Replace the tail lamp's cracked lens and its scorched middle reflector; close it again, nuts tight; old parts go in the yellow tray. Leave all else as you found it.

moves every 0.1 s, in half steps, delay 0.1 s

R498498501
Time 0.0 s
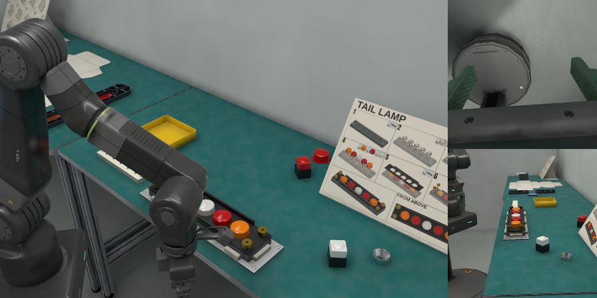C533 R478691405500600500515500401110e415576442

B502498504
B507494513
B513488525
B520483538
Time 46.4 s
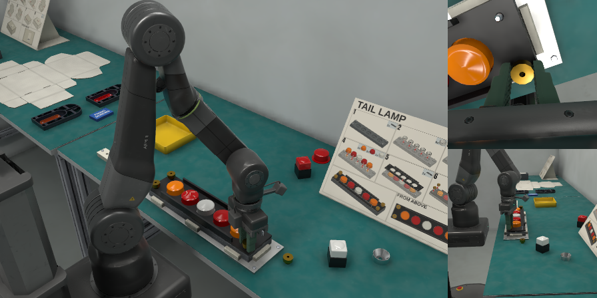C533 R512713459500600500558500418025e467574459

R501500502500388500500
R501498502500388500500
R501498502500388500500
R499500502502388499500
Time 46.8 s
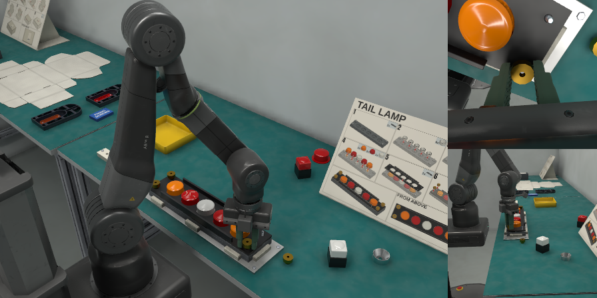C533 R512713459500600500600500498025e467574459

R499500502502388499500
R499500502500388500500
R499498502499388498500
R498498501501388498500
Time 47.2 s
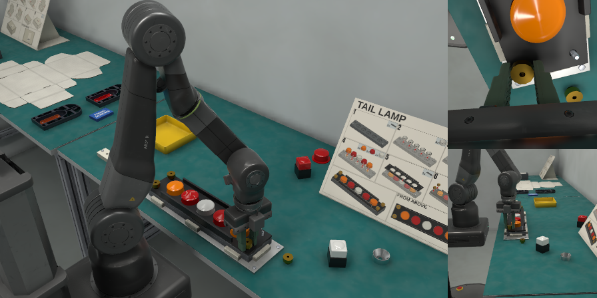C533 R512713459500600500576500565025e467574459

R498498501502388499500
R498500501500388500500
R498500501500396500510
R498500501500434500508
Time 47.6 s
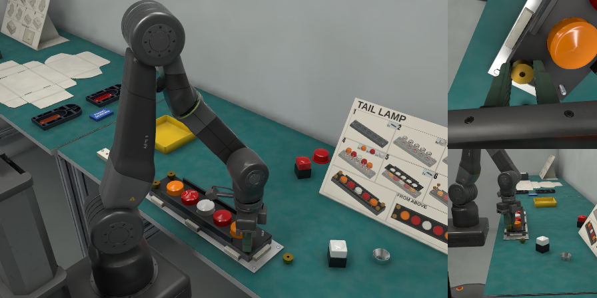C533 R512713459500600500504500600025e467574459

R498500501500476500500
R498500501500496500500
hold
hold
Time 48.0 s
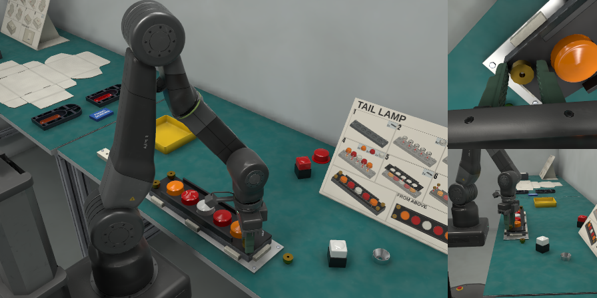C533 R512713460500600500484500599033e467574459

R498498501500508500500
R498498501500546500500
R498500501500588500500
R500500500500608500500
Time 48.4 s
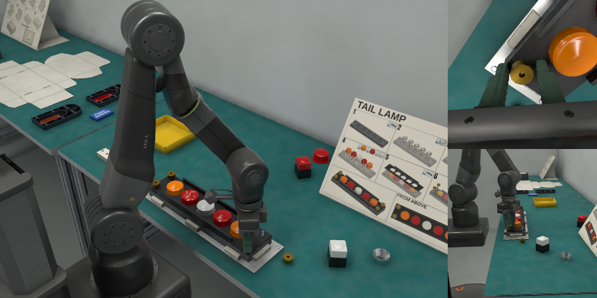C533 R512713460500600500507500600033e467574459

R500500500500612500500
R500498500500612500500
R498498499500612500500
R498500499500612500500
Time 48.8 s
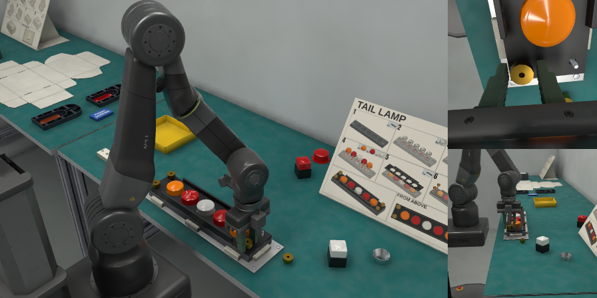C533 R512713460500600500578500562033e467574459

R498500501500614500500
R500500500500614500500
R500498500500612500500
R498500501500612500500
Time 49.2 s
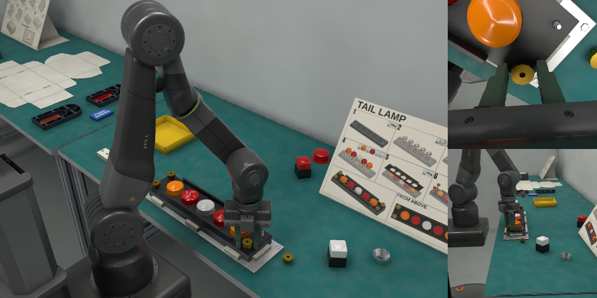C533 R512713459500600500599500483033e467574459

R498500501500612500500
R498500501500612500500
R500498500500612500500
R500498500500612500500
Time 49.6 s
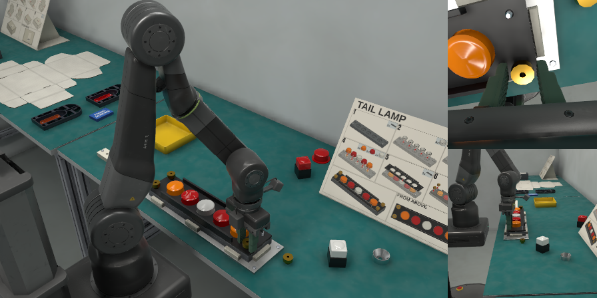C533 R512713459500600500554500416033e467574459

R500500500502612499500
R498500501502612499500
R498500501500612500500
R498498501501612502500
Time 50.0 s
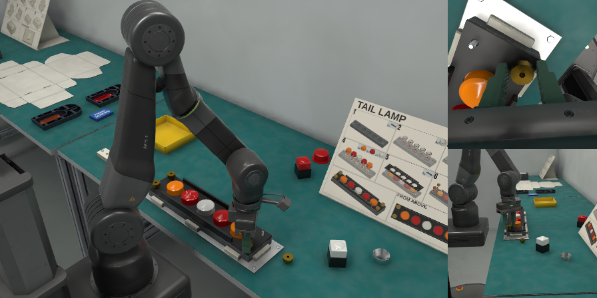C533 R512713459500600500474500403033e467574459

R500500500501614502500
R500500500500614500500
R498500501500612500500
R498498501500612500500
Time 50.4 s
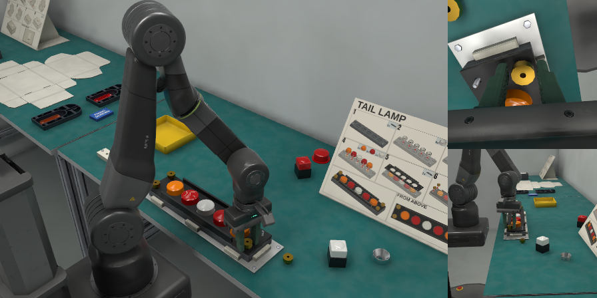C533 R512713460500600500411500455033e467574459

R498498501500604500500
R498500501500566500500
hold
R499500498500504500500
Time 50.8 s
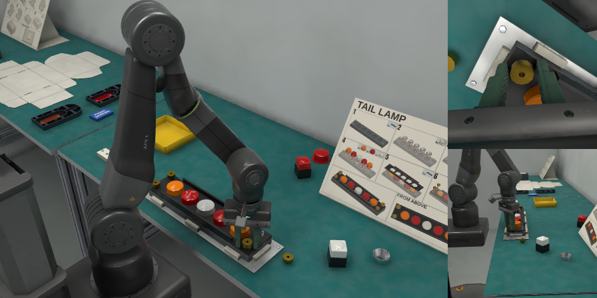C533 R512713460500600500401500513033e467574459

R500498500500500500468
hold
hold
hold
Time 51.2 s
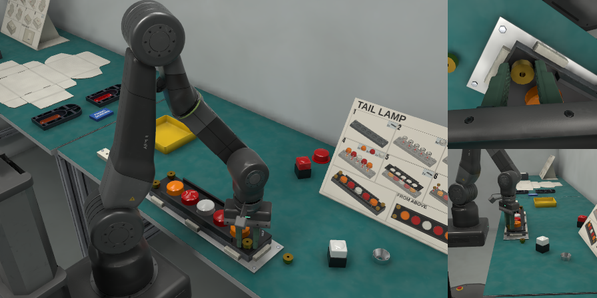C533 R512713460500600500401500514025e467574459

hold
hold
R498500499499454498500
R498500499499408498500
R500500500500390500500
